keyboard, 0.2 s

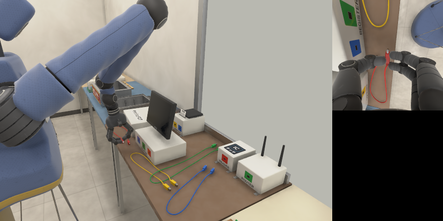R -250 605 1060, 15 99 8, -88 17 -44, 5, tips 0 -15 157, 15 13 160, -15 13 160. Base. Camera 658, 0 37 93, 100 0 0

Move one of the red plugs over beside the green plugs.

> d19 r10 s40 k1 q2 j2 x5
